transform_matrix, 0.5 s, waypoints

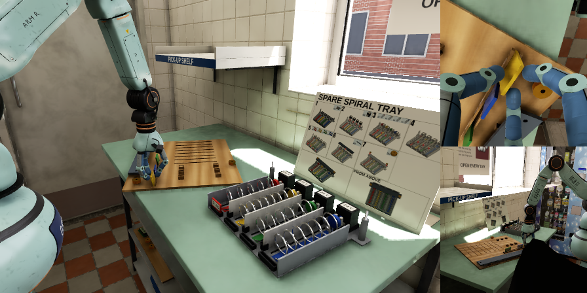R 380 172 46, 0 0 -100, -89 46 0, 23, tips 0 -20 147, 18 10 147, -17 9 147. Base. Camera 117 -648 451, 51 78 -35, 83 -55 0
matrix: -0.456 -0.890 -0.002 0.380 -0.890 0.456 0.003 0.172 -0.002 0.004 -1.000 0.046; gripper: 0.023; thumb: 0.000 -0.020 0.147; index: 0.018 0.010 0.147; middle: -0.017 0.009 0.147
base: 0.000 0.000 0.000

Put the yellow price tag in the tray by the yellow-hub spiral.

matrix: -0.456 -0.890 -0.001 0.380 -0.890 0.456 0.004 0.172 -0.003 0.003 -1.000 0.043; gripper: 0.013; thumb: 0.000 -0.015 0.147; index: 0.013 0.008 0.147; middle: -0.012 0.007 0.147
